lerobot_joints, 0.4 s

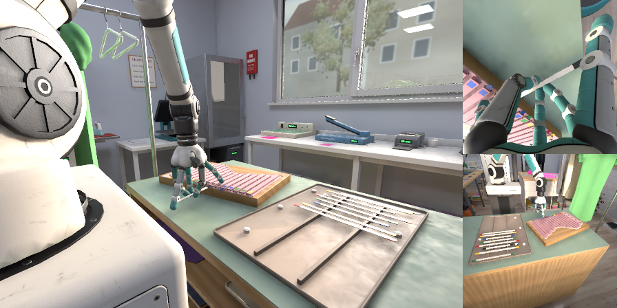R joints -44 32 111 -2 36 -61, 424 349 43, 3 1 -100, -29 96 0, 10, tips 0 -12 147, 106 -35 135, 8 11 147, -8 10 147, -106 -34 135. Torso joints 706. Base. Camera 100 -234 299, 62 75 -21, 77 -64 -2
{"j1.pos": -44.1, "j2.pos": 31.6, "j3.pos": 111.0, "j4.pos": -1.5, "j5.pos": 35.7, "j6.pos": -61.4, "grip.pos": 6, "thumb_x.pos": 0.0, "thumb_y.pos": -12.4, "thumb_z.pos": 147.2, "index_x.pos": 106.2, "index_y.pos": -34.5, "index_z.pos": 135.2, "middle_x.pos": 8.0, "middle_y.pos": 10.9, "middle_z.pos": 147.4, "ring_x.pos": -7.5, "ring_y.pos": 10.2, "ring_z.pos": 147.5, "little_x.pos": -105.6, "little_y.pos": -34.0, "little_z.pos": 134.9, "t1.pos": 706.3, "forward.pos": 0.0, "left.pos": 0.0, "turn_left.pos": 0.0}

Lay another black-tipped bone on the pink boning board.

{"j1.pos": -44.2, "j2.pos": 32.3, "j3.pos": 110.9, "j4.pos": -1.6, "j5.pos": 35.1, "j6.pos": -61.2, "grip.pos": 0, "thumb_x.pos": 0.0, "thumb_y.pos": -8.5, "thumb_z.pos": 145.3, "index_x.pos": 108.9, "index_y.pos": -35.4, "index_z.pos": 132.6, "middle_x.pos": 7.6, "middle_y.pos": 8.7, "middle_z.pos": 146.6, "ring_x.pos": -5.6, "ring_y.pos": 7.5, "ring_z.pos": 145.9, "little_x.pos": -105.3, "little_y.pos": -33.9, "little_z.pos": 135.1, "t1.pos": 706.4, "forward.pos": -0.1, "left.pos": 0.2, "turn_left.pos": 0.0}
